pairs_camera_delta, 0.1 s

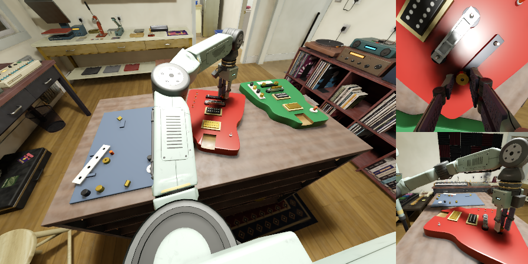R 141 -204 704, 3 65 76, -53 -63 57, 30. Base. Head -14 48. Camera 466, 0 -67 -74

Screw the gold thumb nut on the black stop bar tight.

position x=-1 y=+0 z=+0 rotation rx=+0.0 ry=+0.7 rz=+0.0 grip=-30 | head pan=+0.1 tilt=+0.0
